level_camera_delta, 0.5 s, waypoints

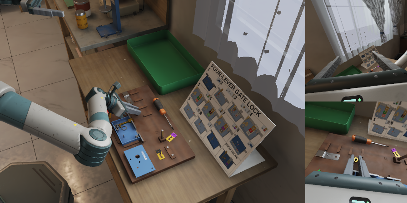R -80 1075 964, 62 71 35, 49 0 -87, 17. L -357 613 1145, 99 7 -14, -15 12 -98, 128. Base. Camera 1125, 0 72 69, 100 0 0

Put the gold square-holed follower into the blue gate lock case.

R483463473500504500484 L500500500500500500500 B500500500
